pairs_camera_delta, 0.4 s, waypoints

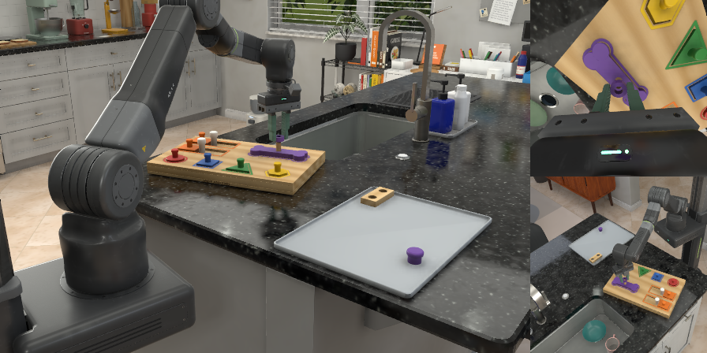R 37 -113 1544, 0 94 35, -85 19 -49, 28. Base. Camera 531, -1 -94 -35

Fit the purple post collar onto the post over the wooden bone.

position x=+0 y=+19 z=+7 grip=-28 | base forward=+0 left=+0 turn_left=+0.0
